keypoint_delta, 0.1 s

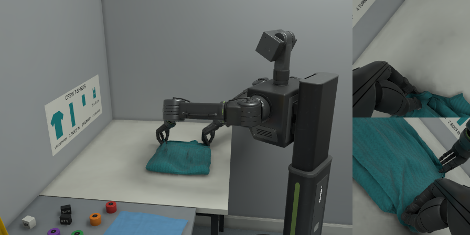R 150 749 1643, 0 100 0, -100 0 -8, 0, tips 11 39 103, 18 39 104, 2 45 106, -11 40 102, -24 42 92. L -82 745 1679, 8 100 -4, 91 -9 -41, 0, tips 13 -33 105, 18 -45 106, 3 -43 105, -10 -40 102, -24 -42 92. Base. Camera 775, -1 34 94, 100 3 0

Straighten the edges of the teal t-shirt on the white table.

R502499500521499502481499499t502479502i500521501m501512499r500518500l500523500 L499500501522498491468501515t499520500i499481499m500479500r500475500l501476500 B500500500
